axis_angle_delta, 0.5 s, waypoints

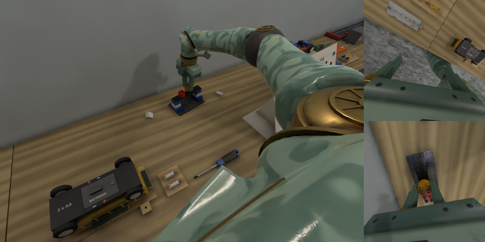R 528 -512 109, 0 1 -100, -99 13 0, 30. L 371 374 427, 0 0 -100, 0 -100 0, 110. Base. Head -45 50. Camera 109 -55 601, 45 -45 -77, -71 -71 0

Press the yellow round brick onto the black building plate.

right position: 0.1 0.3 -1.4; gripper: 2.1
left position: 0.0 0.0 0.0
base: 0.0 0.0 0.0
